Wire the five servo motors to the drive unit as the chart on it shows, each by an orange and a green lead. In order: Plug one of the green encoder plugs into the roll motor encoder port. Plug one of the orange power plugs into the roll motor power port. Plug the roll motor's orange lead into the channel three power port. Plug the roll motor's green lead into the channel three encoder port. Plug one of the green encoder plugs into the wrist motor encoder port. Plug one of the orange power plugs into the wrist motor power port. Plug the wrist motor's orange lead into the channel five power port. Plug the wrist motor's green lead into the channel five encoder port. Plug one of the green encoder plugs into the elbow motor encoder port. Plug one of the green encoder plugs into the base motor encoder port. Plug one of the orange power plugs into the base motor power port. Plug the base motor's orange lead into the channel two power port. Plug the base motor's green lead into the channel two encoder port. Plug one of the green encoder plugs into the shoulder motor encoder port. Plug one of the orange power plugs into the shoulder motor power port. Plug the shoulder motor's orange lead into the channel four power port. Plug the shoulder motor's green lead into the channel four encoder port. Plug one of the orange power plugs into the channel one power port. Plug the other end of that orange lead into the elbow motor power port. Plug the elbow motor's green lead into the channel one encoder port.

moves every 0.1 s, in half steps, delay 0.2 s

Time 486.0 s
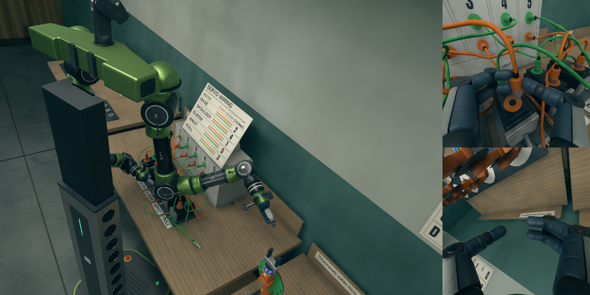C535 R577739471551578465492545589029t500476629i512523631m488523630e468737511 L454800593599514508506515401011t500515628i512486630m488488629e352734557

L489500515502500496500
hold
hold
hold
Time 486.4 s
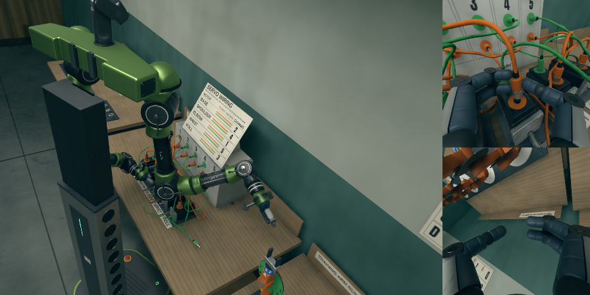C535 R577739471551578465492545589029t500476629i512523631m488523630e468737511 L453800595599513508506516402011t500515628i512486630m488488629e354734557

hold
L496504502500500498500
L496508504
L496510504500500498500
L498512504
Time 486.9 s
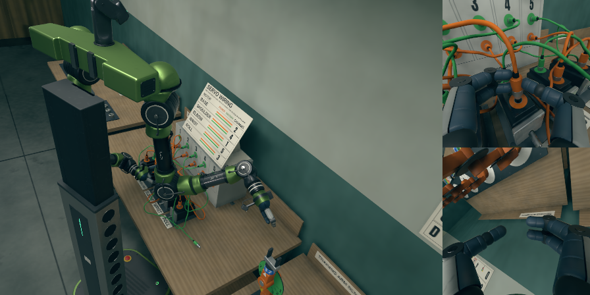C535 R577739471551578465492545589029t500476629i512523631m488523630e468737511 L452800595599512508506516402011t500515628i512486630m488488629e354734557

L500510502
L500510500
L500508500
L500506500
